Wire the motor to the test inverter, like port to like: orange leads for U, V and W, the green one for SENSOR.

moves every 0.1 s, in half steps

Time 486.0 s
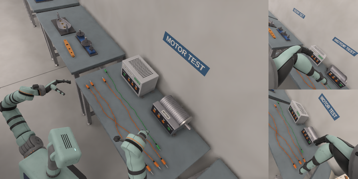C551 R530695327500600500560500580081t513490603i518589604m503590605e527708263 L426705409598519489491491401081t513510603i518411604m503411605e330749397

R498498498 L498498498
R498494496 L498494496
R497484494e496488496 L497484494e495486493
R497474492e493474489 L495474493e489474487
R495466491502500498500e491464487 L495466491502500498500e486462484
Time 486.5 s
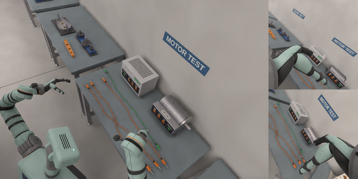C551 R530691327500600500560500580081t513490603i518589604m503590605e526705262 L426701408598518489491491401081t513510603i518411604m503411605e329745395

R495462493e493458487 L497460494e484454480
R496454496e491450489 L498454496e483442476
R498448496e487446492 L498448498e483432474
R500446496e486446496 L498446498e483430470
R500452498e490452497 L498452498e483436474
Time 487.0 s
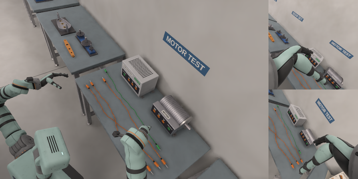C551 R529678326500600501560499580081t513490603i518589604m503590605e522691258 L425688407598518489491491401081t513510603i518411604m503411605e325729388

R498454498e492452495 L498456498e485438474
R500456498e493454493 L500456498e485436474
R500456498e493454493 L498456498e485434472
R498456498e493454493 L498456498e485432470
R498456498e492454495 L500456498e485428468
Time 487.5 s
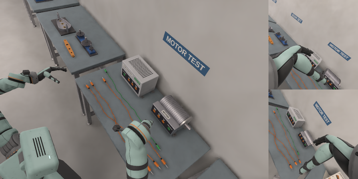C551 R529666326501600500560499580081t513490603i518589604m503590605e519677256 L425676407598518489491491401081t513510603i518411604m503411605e320711381

R500460498e494456495 L500458498e487430468
R502458498e492456497 L498458498e488428464
R500458498e492458497 L498460498e488428462
R498462498e494460497 L498462498e492428465
R500462498e496462498 L498460498e494430467
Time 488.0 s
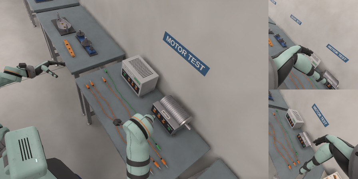C551 R529655326500600500560499580081t513490603i518589604m503590605e517665255 L425665408598518489491491401081t513510603i518411604m503411605e317691372

R500458500e494460499 L498458498e496426465
R500460500e494458499 L500460500e498428468
R500460498e494460497 L500460500e499432472
R500460498e494460499 L498460498e501436476
R500460498e496460502 L498458498e502438478
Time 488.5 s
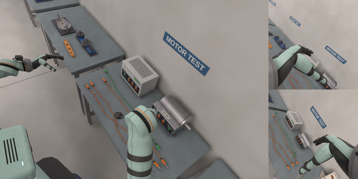C551 R530644326500600500560499580081t513490603i518589604m503590605e515653255 L425654408598518489491491401081t513510603i518411604m503411605e316672363

R500460500e496462502 L500460500e502440482
R500460500e496460502 L500460500e504442484
R500460498500500500500e496460500 L500460498e504444486
R500460498e496460500 L500460498e503446488
R500460498e496460502 L500460498e503446488
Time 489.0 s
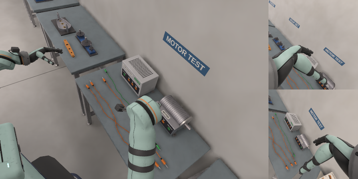C551 R530634327500600500560500580081t513490603i518589604m503590605e514642255 L426644408598518489491491401081t513510603i518411604m503411605e317657359

R500462500e498462502 L500462498500500502500e503448490
R500468500e502464498 L500466500e503450492
R500474498500500500500e505468494 L500474500e501454492
R500484498e504480498 L498484498e501468494
R500492498 L498492498
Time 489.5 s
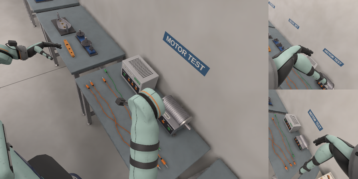C551 R530628327500600500560500580081t513490603i518589604m503590605e514633254 L426638409598519489491491401081t513510603i518411604m503411605e317644357

L500496498
hold
hold
hold
hold
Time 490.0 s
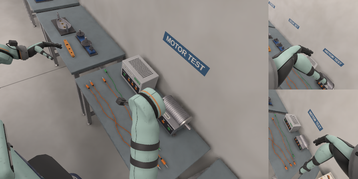C551 R530628328500600500560500580081t513490603i518589604m503590605e514634254 L426638409598519489491491401081t513510603i518411604m503411605e317644357

B504502498
B512506493
L500498504498500500500 B520511488
B529515483
B537519478
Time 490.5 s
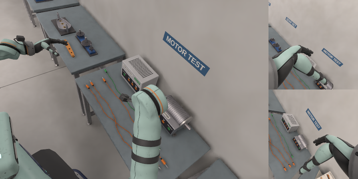C551 R534627332500600501563499578081t513490603i518589604m503590605e515634260 L433637418597519485486491401081t513510603i518411604m503411605e322644370

B544522474
B550525471
B554527468
B557529466
B560530465
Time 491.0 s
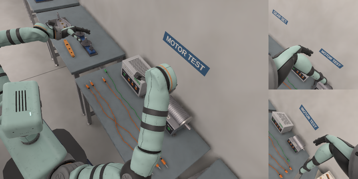C551 R546628350500600500572500569081t513490603i518589604m503590605e518634278 L456637447595519473475491404081t513510603i518411604m503411605e339644409

B561529464
B559529465
B557529467
B553526469
B548524472
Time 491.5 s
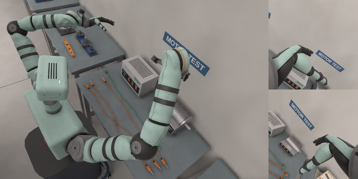C551 R562628367500600500580500560081t513490603i518589604m503590605e525634299 L485638475590519461463490408081t513510603i518411604m503411605e364644452

B542521475
L495494487 B535518479
B526514484
B518509490
B509504495
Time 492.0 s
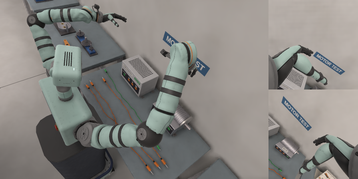C551 R570628374500600500584500555081t513490603i518589604m503590605e529634309 L500638487588519456457490410081t513510603i518411604m503411605e379644474

hold
hold
hold
hold
hold
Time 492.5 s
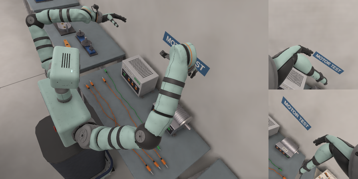C551 R569627372500600500584500554081t513490603i518589604m503590605e529634310 L500637485588519456457491410081t513510603i518411604m503411605e380644475

hold
hold
hold
hold
hold
